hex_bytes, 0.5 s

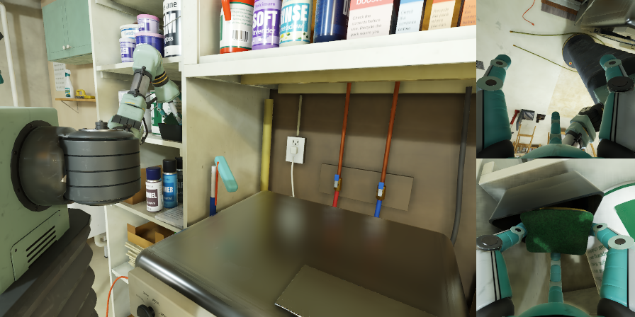R -222 47 993, 31 79 53, -30 -44 84, 67, tips 0 -53 147, 48 29 146, -13 8 147. L -682 -48 645, 0 100 0, 99 0 17, 142, tips 0 82 147, 71 -41 147, -71 -41 147. Camera 1421, 1 20 98, 100 -3 0

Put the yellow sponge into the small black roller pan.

800800800800800800A2B800800800800800800800800800800800800800800800000800800800800800800800800800
